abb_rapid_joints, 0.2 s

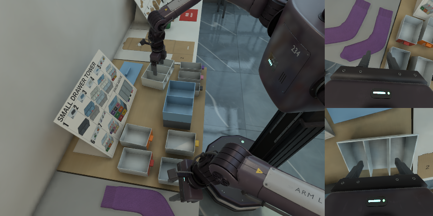R joints 100 53 -124 78 -65 11 -40, 528 -391 75, 1 0 -100, -41 -91 0, 94. L joints 113 71 -126 120 -52 -22 -49, 510 298 150, 50 0 -86, 0 -100 0, 47. Torso joints 747. Base. Camera 530 468 812, -1 -61 -79, -100 6 -4
T_ROB_R: MoveAbsJ [100.1,52.8,-123.9,78.3,-65.4,10.7,-39.7], vmax, fine, tool0;
T_ROB_R: g_MoveTo 94.2;
T_ROB_L: MoveAbsJ [112.8,71.2,-125.9,119.5,-51.8,-21.8,-48.7], vmax, fine, tool0;
T_ROB_L: g_MoveTo 47.5;
Set_torso [746.8];
Set_base [0.0,0.0,0.0];

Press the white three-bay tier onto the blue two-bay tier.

T_ROB_R: MoveAbsJ [97.2,52.3,-123.0,76.8,-63.9,10.0,-40.2], vmax, fine, tool0;
T_ROB_R: g_MoveTo 54.2;
T_ROB_L: MoveAbsJ [112.8,71.2,-126.0,119.5,-51.7,-21.8,-48.8], vmax, fine, tool0;
